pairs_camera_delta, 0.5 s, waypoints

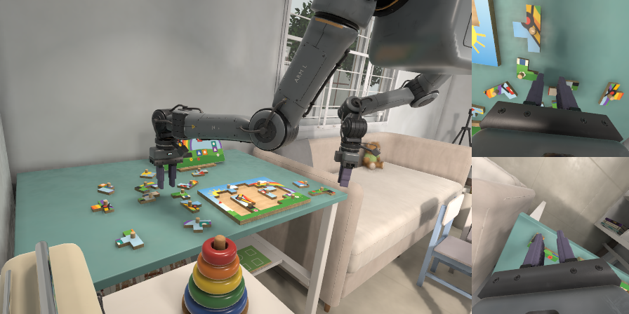R 406 94 1014, -8 96 27, -16 26 -95, 28. L -229 87 880, -7 96 27, -80 10 -58, 28. Base. Camera 408, 8 -96 -27

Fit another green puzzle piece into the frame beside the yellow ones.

R: rotation rx=+0.0 ry=+0.0 rz=+0.0 | L: position x=-52 y=+16 z=+4 rotation rx=+0.5 ry=-1.1 rz=+0.3 | base forward=+0 left=+0 turn_left=+0.0
